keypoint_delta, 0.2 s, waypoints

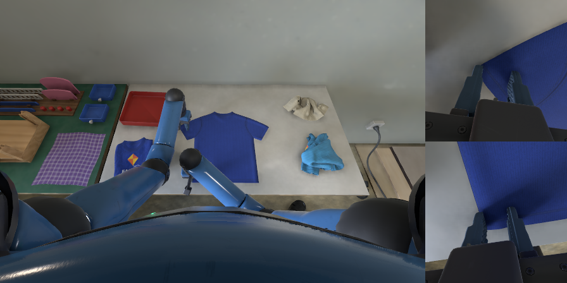R -73 770 222, 0 100 0, 100 0 -1, 30. L -153 770 494, 0 100 1, 98 0 -19, 36. Base. Camera 784, 0 88 47, 100 0 0

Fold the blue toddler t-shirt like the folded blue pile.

R501503500499500500499500500 L500503500 B500500500
